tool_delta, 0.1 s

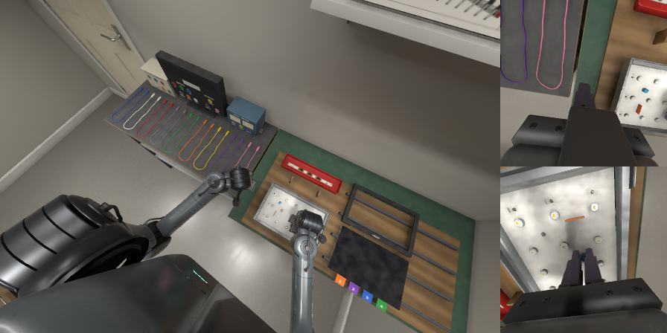R 205 813 30, 0 100 0, -50 0 -87, 11. L -9 748 211, 12 97 22, 87 0 -50, 0. Base. Camera 868, 0 93 36, 100 0 0

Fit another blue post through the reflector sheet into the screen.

R500500506500500500489 L500500500 B500500500
